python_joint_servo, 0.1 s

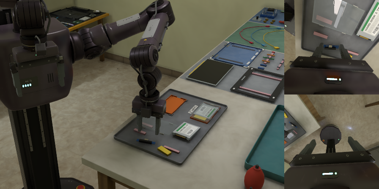R joints 162 14 -119 100 -76 67 165, 381 -51 309, 0 0 -100, 0 -100 0, 110. L joints -40 118 42 122 -77 17 94, 401 301 47, 0 0 -100, 75 66 0, 54. Torso joints 629. Base. Camera 1278 -265 785, -74 45 -49, 52 86 1
right.servo_j([2.828, 0.251, -2.072, 1.738, -1.331, 1.162, 2.873])
right.gripper.move(0.110)
left.servo_j([-0.706, 2.066, 0.729, 2.123, -1.339, 0.289, 1.632])
left.gripper.move(0.054)
torso.move(0.629)
base.move(0.000, 0.000, 0.000)

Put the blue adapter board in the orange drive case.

right.servo_j([2.827, 0.252, -2.071, 1.739, -1.331, 1.161, 2.875])
left.servo_j([-0.706, 2.141, 0.679, 2.110, -1.253, 0.302, 1.684])
